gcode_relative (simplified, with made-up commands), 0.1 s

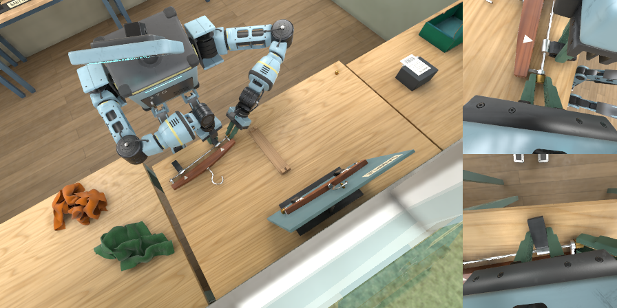R 398 87 16, 0 0 -100, -23 97 -1, 26. L 414 170 18, 14 -62 -77, -98 -22 0, 17. Base. Camera 1022 20 1074, -43 9 -90, 44 89 -12

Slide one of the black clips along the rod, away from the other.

T1 G91 G1 X0.3 Y0.1 Z0.0 A-0.1 B0.1 C0.0 S19.3
T2 G91 G1 X0.0 Y0.0 Z0.0 A0.0 B0.0 C0.0 S11.1
